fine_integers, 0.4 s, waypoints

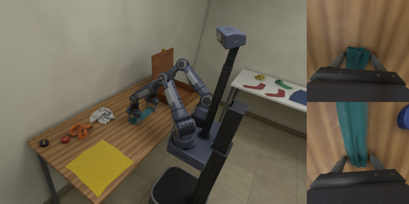R 521 -142 16, 0 0 -100, 100 -1 0, 76. L 530 98 16, 0 0 -100, 100 -1 0, 80. Base. Camera -204 1045 1006, 43 -72 -55, -82 -57 11
52082,-14182,1630,22260,22145,-34,7580,53011,9793,1551,-22303,-22090,-17,7984,0,0,0

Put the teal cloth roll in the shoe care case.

52073,-14207,1220,22362,22060,-38,6980,52989,9741,1244,-22298,-22084,-18,7284,-10,-10,-3
